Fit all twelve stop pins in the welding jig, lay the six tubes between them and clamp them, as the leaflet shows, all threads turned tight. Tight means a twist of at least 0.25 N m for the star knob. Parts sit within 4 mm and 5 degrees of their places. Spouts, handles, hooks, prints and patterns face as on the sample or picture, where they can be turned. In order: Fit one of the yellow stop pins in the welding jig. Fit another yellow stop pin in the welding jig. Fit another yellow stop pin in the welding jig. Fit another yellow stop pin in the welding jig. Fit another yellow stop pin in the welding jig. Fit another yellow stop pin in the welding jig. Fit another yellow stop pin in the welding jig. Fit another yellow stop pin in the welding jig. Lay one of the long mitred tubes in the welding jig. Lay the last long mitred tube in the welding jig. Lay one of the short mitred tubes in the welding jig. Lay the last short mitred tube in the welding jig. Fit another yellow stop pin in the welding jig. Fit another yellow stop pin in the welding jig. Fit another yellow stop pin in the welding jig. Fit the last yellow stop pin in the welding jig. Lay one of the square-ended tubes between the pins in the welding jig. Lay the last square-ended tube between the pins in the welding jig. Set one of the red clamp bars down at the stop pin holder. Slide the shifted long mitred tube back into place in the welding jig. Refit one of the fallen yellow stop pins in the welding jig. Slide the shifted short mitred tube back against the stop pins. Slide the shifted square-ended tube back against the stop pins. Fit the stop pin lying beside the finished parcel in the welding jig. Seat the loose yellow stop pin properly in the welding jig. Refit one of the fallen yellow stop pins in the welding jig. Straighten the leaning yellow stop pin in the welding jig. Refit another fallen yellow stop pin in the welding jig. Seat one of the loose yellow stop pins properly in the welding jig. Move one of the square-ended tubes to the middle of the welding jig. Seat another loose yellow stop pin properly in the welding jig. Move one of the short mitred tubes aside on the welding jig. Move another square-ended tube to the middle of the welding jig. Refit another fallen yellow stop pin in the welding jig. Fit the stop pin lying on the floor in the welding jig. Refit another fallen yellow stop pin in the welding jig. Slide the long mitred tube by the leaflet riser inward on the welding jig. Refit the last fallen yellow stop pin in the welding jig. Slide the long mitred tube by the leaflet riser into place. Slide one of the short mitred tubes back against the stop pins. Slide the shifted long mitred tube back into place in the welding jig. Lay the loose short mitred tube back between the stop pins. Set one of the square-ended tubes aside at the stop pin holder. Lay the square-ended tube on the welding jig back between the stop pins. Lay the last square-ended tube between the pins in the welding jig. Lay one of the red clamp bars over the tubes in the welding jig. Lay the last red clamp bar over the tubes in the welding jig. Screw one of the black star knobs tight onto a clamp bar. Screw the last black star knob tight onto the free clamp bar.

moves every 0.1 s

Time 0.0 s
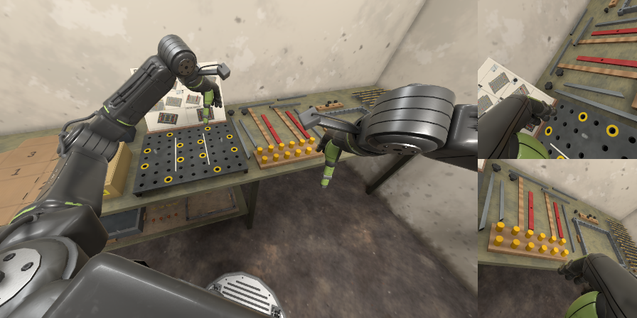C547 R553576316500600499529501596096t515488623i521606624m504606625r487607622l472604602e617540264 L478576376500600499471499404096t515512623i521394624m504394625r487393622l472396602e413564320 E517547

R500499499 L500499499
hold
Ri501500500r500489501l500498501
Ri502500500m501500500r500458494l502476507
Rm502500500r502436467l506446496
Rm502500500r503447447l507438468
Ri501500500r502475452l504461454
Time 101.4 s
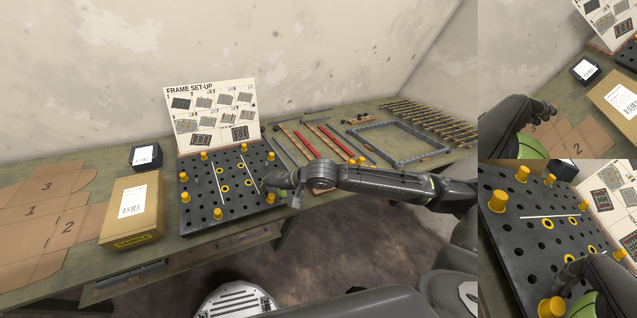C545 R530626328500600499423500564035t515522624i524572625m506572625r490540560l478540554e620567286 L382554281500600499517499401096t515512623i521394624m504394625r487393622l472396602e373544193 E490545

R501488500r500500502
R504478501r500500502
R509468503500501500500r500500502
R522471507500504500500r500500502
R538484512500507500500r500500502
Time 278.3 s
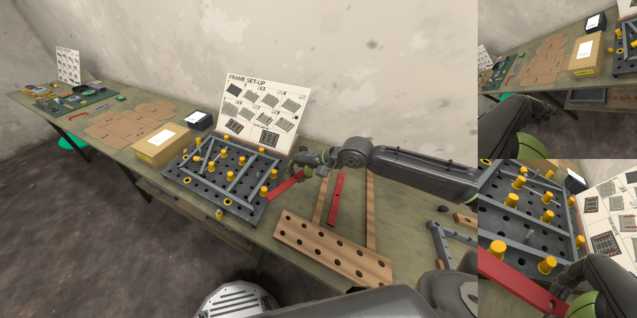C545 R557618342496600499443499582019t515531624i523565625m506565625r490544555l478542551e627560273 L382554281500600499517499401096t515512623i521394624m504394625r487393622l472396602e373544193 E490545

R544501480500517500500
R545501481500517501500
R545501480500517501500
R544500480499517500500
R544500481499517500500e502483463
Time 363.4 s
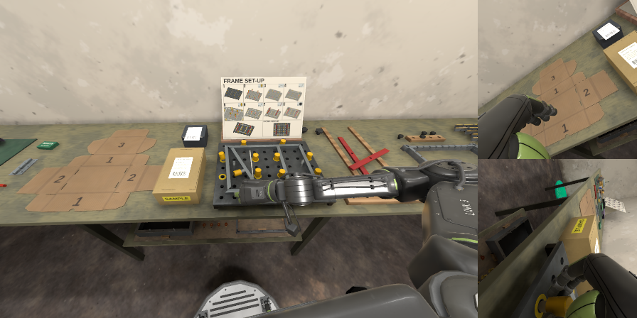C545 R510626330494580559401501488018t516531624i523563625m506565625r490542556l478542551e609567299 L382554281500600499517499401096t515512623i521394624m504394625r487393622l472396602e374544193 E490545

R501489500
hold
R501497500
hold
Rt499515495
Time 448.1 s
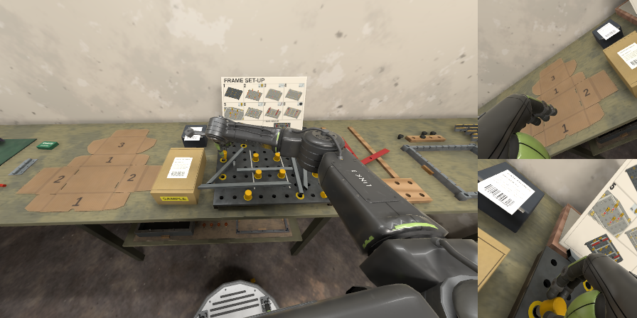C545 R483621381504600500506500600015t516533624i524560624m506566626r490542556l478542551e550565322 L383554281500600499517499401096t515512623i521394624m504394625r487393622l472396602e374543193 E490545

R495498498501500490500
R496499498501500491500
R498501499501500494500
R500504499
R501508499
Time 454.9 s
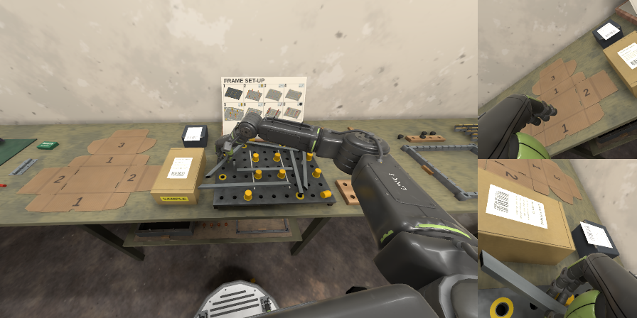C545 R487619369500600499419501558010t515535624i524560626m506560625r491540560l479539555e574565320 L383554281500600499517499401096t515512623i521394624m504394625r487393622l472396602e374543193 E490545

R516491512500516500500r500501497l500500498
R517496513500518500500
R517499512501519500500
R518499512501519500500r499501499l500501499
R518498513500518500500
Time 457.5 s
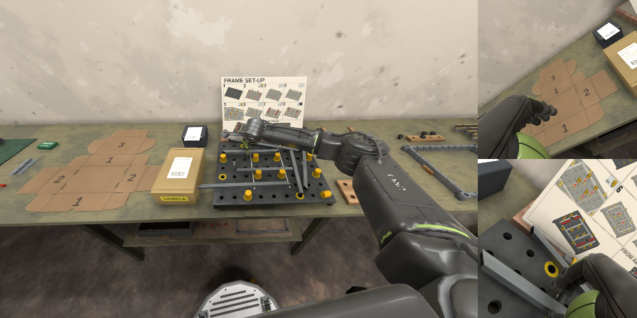C545 R511626388503600503498497600010t515535624i524560626m506560625r490542556l478541551e574567319 L382554281500600499517499401096t515512623i521394624m504394625r487393622l472396602e374543193 E490545

R501510499
R501505499
hold
Rt501516495i498490497m500492497r500501499l500501500
R501499499
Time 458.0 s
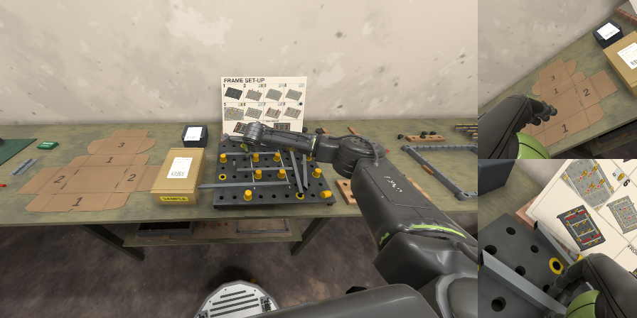C545 R511629388503600503498497600010t515535624i524559626m506560625r490542556l478541551e574569319 L383554281500600499517499401096t515512623i521394624m504394625r487393622l472396602e374543193 E490545

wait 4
R501500499
hold
hold
Rt501508497i499495498m500496498
Rt501500500i500499500m500499500
Rt500498500i500502500m500502500
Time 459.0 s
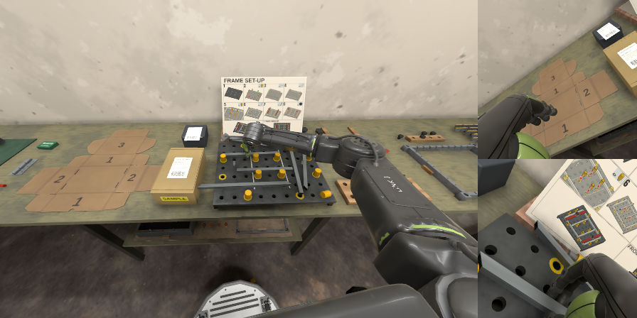C545 R511629388503600503498497600011t515534624i523559626m506560625r490543556l478542551e574569319 L382554281500600499517499401096t515512623i521394624m504394625r487393622l472396602e374543193 E490545

Rt500496500i500505500m500505500
Rt500495500i500507500m500506500r500499502l500499501
Rt500495500r500497503l500500503
Rt500495500i500502500m500502500r500498506l500499503
Rr500499504l501498506
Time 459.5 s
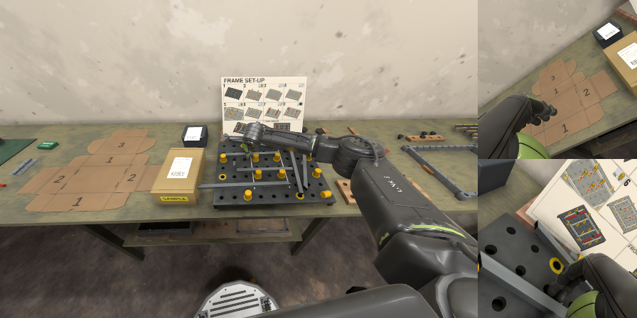C545 R511630388503600503498497600023t515528624i524566626m506566625r490540559l478541553e574569319 L383554281500600499517499401096t515512623i521394624m504394625r487393622l472396602e374543193 E490545

R501495499t501497500r500500503
R501487499r500500502l500500503
R503474499501498500500t500501500r500500502l500500502e506485501
R506462497500496500500t500502500r500500502e513479499
R512463493499492500500r500500502e519481497
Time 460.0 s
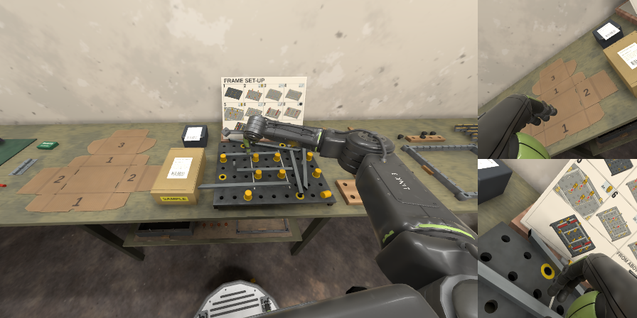C545 R512620388503600503495497600024t515527624i524565626m506566625r490540563l478540558e576564319 L382554281501600499517499401096t515512623i521394624m504394625r487393622l472396602e374543193 E490545

R519474489499486501500r500500502l501500501e529486492
R523486487499482501500r500500502e533493488
R525493486498480500500
R524498486498480500500
R524499486499481500500
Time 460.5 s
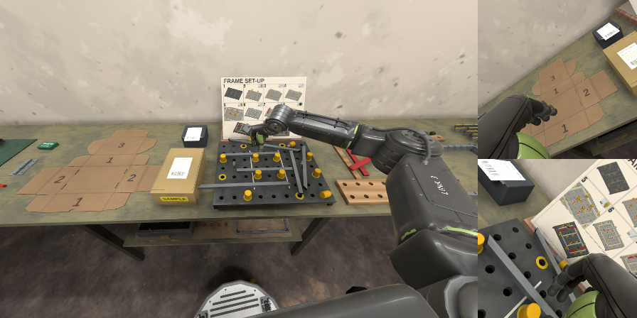C545 R521613382502600502467499595023t515528624i524565626m506566625r490540566l479540559e593560313 L382554281500600499517499401096t515512623i521394624m504394625r487393622l472396602e374544193 E490545

R523499486499481500500
R524499485498480500500
R524499485498480500500
R525499486498480499500
R524500486499480499500
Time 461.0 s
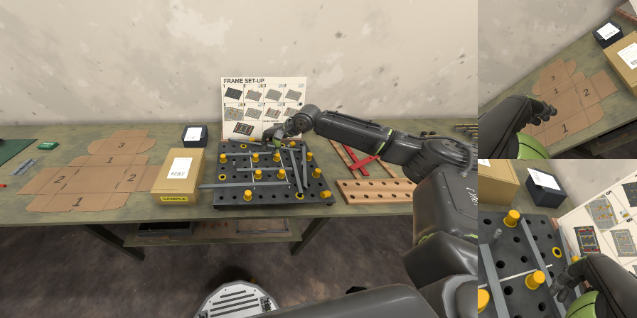C545 R535613374502600499434502575023t515528624i524565626m506566625r490540566l479540559e605560304 L382554281500600499517499401096t515512623i521394624m504394625r487393622l472396602e374543193 E490545

R524500486499480499500
R524499486499481499500
R524499485499481499500
R523499485499480499500
R524499486499480499500
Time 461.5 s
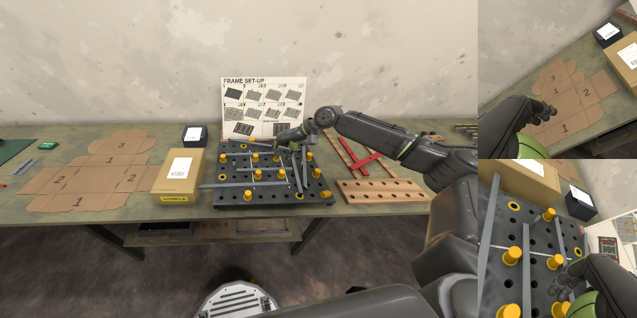C545 R547613366504600499412504546023t515528624i524565626m506566625r490540566l479540559e612561297 L382554281500600499517499401096t515512623i521394624m504394625r487393622l472396602e373543193 E490545

R524500486499480499500
R523500486499480498500
R523504486499481498500
R521513487499483499500
R516519490499487499500e502503497
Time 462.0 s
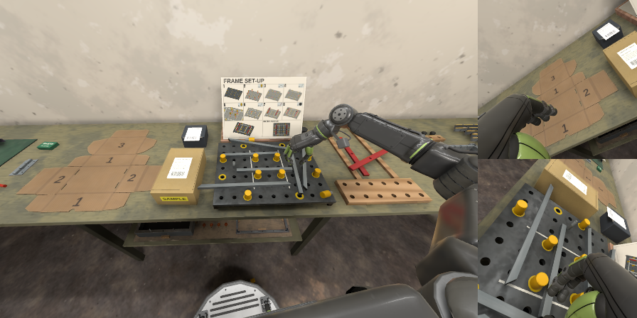C545 R559615359506600499401506513023t515528624i524565626m506566625r490540566l479540559e615562294 L382554281500600499517499401096t515512623i521394624m504394625r487393622l472396602e373543193 E490545

R508520495499493499500e500503499
R503515498e499502501
R500507499e499502501
R500501500
hold
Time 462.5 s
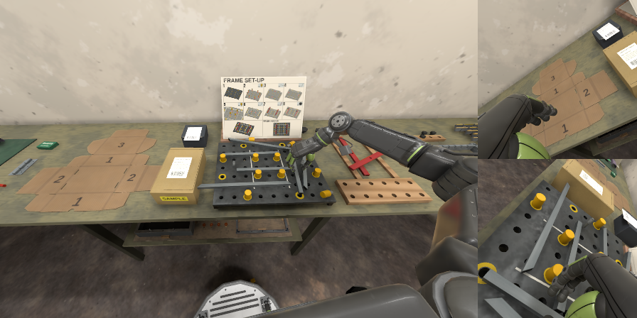C545 R561621358507600499400507507023t515528624i524565626m506566625r490540566l479540559e614563294 L382554281500600499517499401096t515512623i521394624m504394625r487393622l472396602e373543193 E490545

hold
hold
hold
R499498500
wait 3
R500504499
R500508499
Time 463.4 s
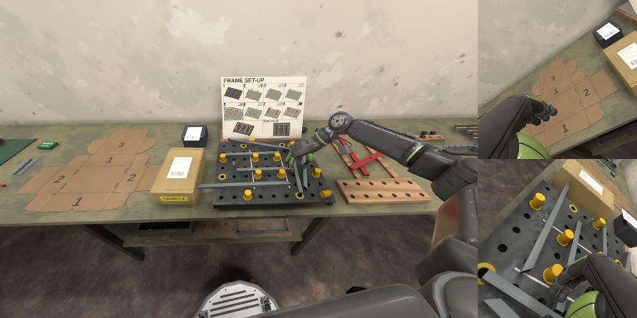C545 R561621358507600499400507507023t515528624i524565626m506566625r490540566l479540559e614563294 L382554281500600499517499401096t515512623i521394624m504394625r487393622l472396602e373544193 E490545

R500510499
R500510499
R500509499
R501508499
R501505499501500502500
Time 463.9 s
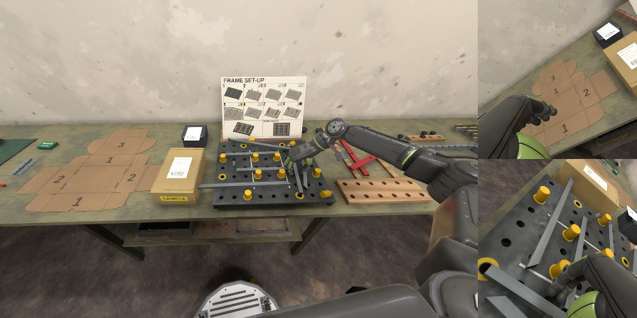C545 R561627358507600499400507507023t515528624i524565626m506566625r490540566l479540559e614565294 L382554281500600499517499401096t515512623i521394624m504394625r487393622l472396602e373544193 E490545

R500504499501500504500
R501502500501500505500
R501501500501500505500
hold
hold
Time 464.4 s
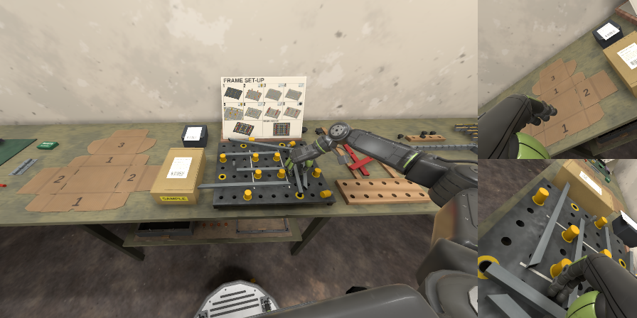C545 R561629358500600500400500507023t515528624i524565626m506566625r490540566l479540559e614567293 L382554281500600499517499401096t515512623i521394624m504394625r487393622l472396602e373544193 E490545

hold
Rt500504500i500494500m500495500
hold
Rt500504500i500494500m500495500
Rt500504500i500494500m500495500
Rt500504500i500494500m500495500
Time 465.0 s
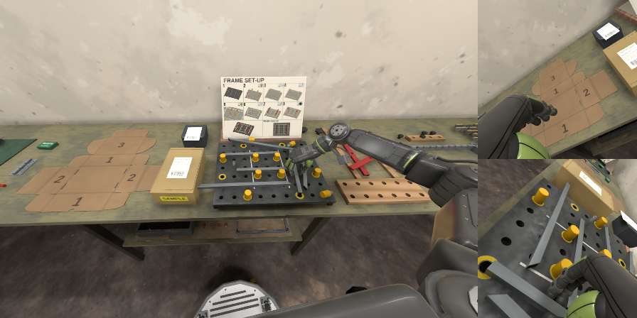C545 R561629358500600500400500507013t515531624i524559626m506560625r490540566l479540559e614566293 L382554281500600499517499401096t515512623i521394624m504394625r487393622l472396602e373544193 E490545

Rt500499500i500499499m500495500
Rt500505499i499496499m500498499
Rt501516495i498492497m500495497r500500498l500500498
Rt502526491i498488496m499491495r500500497
Rt503527489i498487494m499489494l500500497
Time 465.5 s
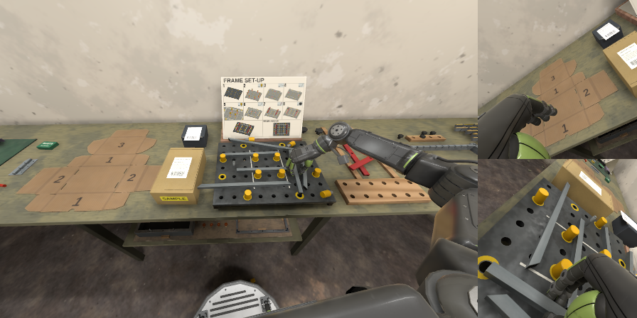C545 R561629358500600500400500507010t515533624i524557626m506558625r490540564l479540558e614566293 L382554281500600499517499401096t515512623i521394624m504394625r487393622l472396602e373544193 E490545

Ri497485494m499488494r500500497
Rt503526490r500500497l501500498
R500497499l501501498
R500495499r500500497l501501498
R500492498
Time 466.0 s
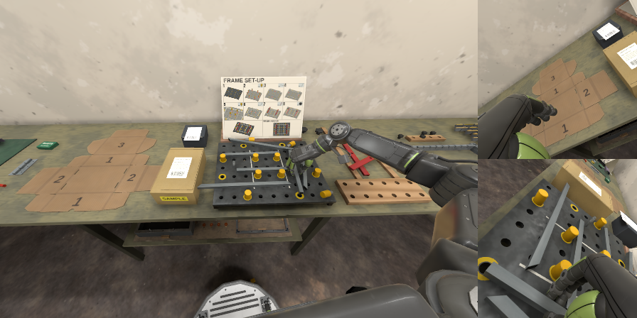C545 R560628358500600500400500507009t515533624i523557626m506557625r491540560l479540554e615566293 L382554281500600499517499401096t515512623i521394624m504394625r487393622l472396602e373544193 E490545

R500491498r500501497l500500498
R501493498
R501496499l500500498
Rr499501498
hold
Rr499501499l500501499
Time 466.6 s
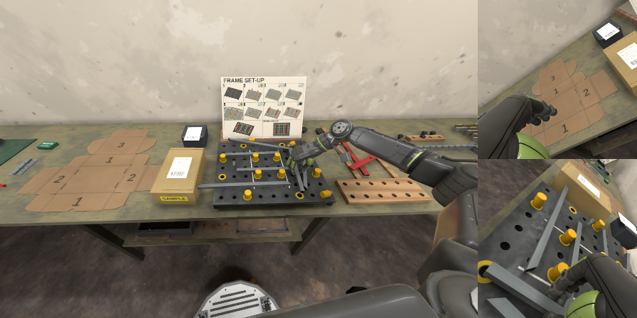C545 R561626358500600500400500507009t515533624i523557626m506557625r490542556l479541552e615565292 L382554281500600499517499401096t515512623i521394624m504394625r487393622l472396602e373544193 E490545

R500495499
R500487499
R499479500500501500500
R498474500500502500500
R495477502500507500500
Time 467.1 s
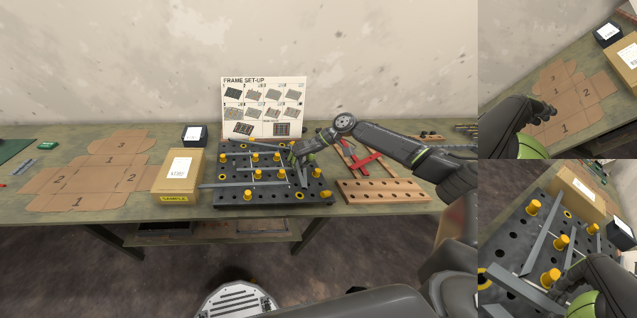C545 R560619358500600500400500509009t515533624i523557626m506557625r490542556l478542551e616563292 L382554281500600499517499401096t515512623i521394624m504394625r487393622l472396602e373544193 E490545

R491485505500513501500
R488494507500518500500e502495498
R487498507501519500500e501494500
R487499508501520500500
R487499507501520501500
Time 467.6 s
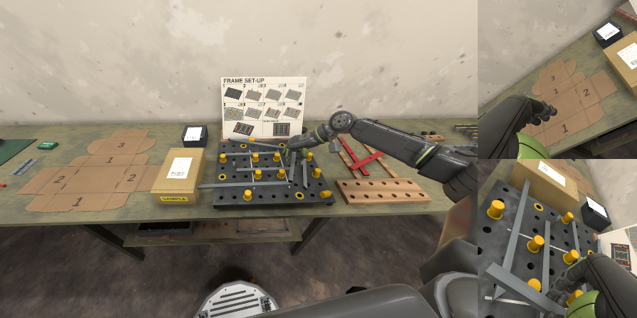C545 R554616361500600500408500538009t515533624i523557626m506557625r490542556l478542551e617561291 L382554281500600499517499401096t515512623i521394624m504394625r487393622l472396602e373543193 E490545

R486498507501519501500
R487498507501519500500
R487499507500520500500
R486499507501520500500
R486499507501519500500
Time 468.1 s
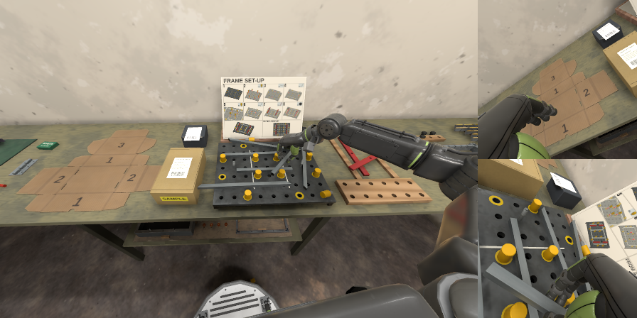C545 R547616366500600501427499568009t515533624i523557626m506557625r490542556l478542551e615560293 L382554281500600499517499401096t515512623i521394624m504394625r487393622l472396602e373543193 E490545

R486499507500519500500
R487498508500520500500
R487498508501520500500
R487499507501520500500e488498513
R487499507501520500500e486499514
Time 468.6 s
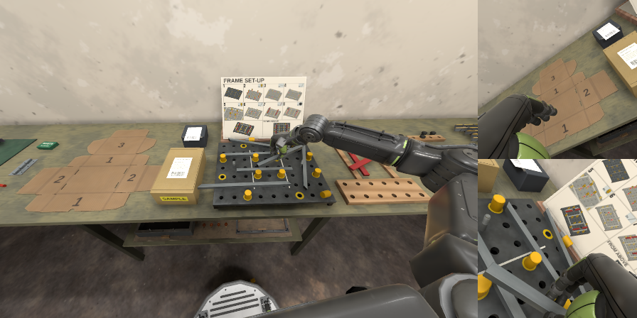C545 R539615370501600502456499590009t515533624i523557626m506557625r490542556l478542551e609560300 L382554281500600499517499401096t515512623i521394624m504394625r487393622l472396602e373544193 E490545

R487498507501520500500
R487498507500520500500t504526489r500501500l500500499
R487500507500519500500
R487501507500519500500
R490505505500515500500
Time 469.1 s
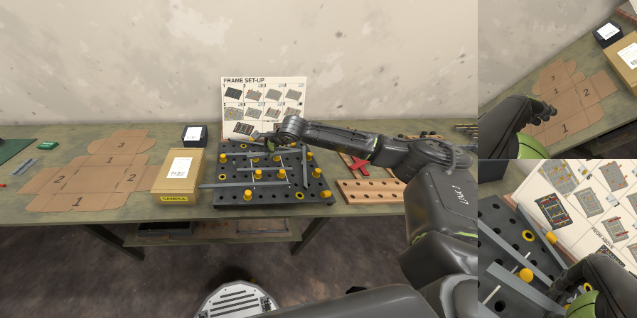C545 R532616374502600501490499600009t515533624i523557626m506558625r490543556l478541551e599562308 L382554281500600499517499401096t515512623i521394624m504394625r487393622l472396602e373544193 E490545

R494509503500510500500
R498509501
R500504500501501499500
hold
R501499499500500500500
